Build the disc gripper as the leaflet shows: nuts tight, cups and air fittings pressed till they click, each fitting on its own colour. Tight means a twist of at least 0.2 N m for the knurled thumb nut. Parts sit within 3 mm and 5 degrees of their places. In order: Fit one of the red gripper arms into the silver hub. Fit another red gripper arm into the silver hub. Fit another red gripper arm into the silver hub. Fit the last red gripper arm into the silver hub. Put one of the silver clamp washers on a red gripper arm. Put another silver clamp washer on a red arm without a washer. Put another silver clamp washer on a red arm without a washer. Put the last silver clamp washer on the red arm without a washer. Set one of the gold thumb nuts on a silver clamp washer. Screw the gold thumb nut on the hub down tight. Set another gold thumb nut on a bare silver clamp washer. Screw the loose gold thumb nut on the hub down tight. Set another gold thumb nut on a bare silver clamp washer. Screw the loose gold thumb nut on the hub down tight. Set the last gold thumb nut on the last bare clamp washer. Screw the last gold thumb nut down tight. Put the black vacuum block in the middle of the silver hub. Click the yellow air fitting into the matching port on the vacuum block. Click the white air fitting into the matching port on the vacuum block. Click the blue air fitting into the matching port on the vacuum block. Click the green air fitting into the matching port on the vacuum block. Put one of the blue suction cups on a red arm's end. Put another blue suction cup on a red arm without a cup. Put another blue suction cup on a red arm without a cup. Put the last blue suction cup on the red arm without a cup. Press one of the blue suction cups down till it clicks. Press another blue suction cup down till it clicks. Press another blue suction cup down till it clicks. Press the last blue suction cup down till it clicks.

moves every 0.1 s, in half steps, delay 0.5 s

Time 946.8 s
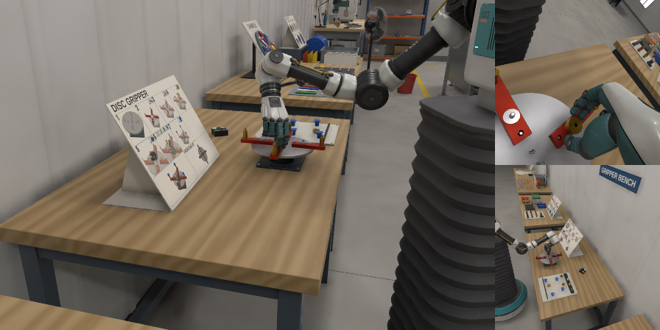C521 R526603568500600500518500402030t515524625i524569625m506570626r490540566l479539559e595564576

hold
hold
R504496498502500501500t500506500i500496501m500494500
hold
R504496498t500506500i500495500m500494500
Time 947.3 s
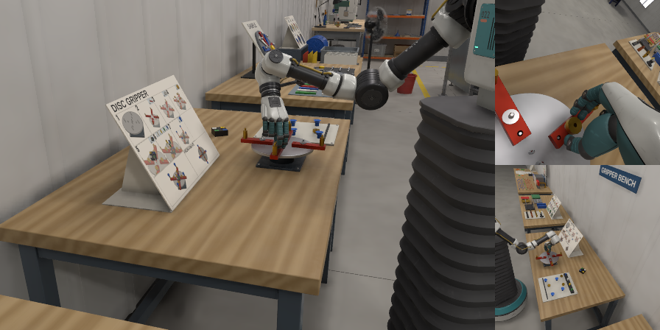C521 R525603568500600500517500402030t515524625i524569625m506570626r490540566l479539559e594564576

R504496498500502500500t501500499i500492499m500494499
R502496497500504500500m500499499
R502496497500510500500t501503499i499499499m500499499
R503496499502526501500t501511498i499499499m500498499r500500499
R503496499502548501500t501515497i499497499m500495499r500500497l500500497
R503496499500582500500m500495498
